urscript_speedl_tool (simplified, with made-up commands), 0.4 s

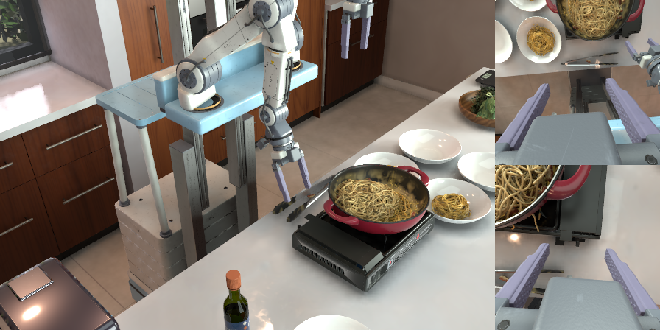R 105 897 1215, 26 93 -27, -72 0 -70, 80. L 278 542 1396, 0 100 0, -71 0 -70, 80. Camera 1081, -2 55 83, 100 4 0

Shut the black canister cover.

halt
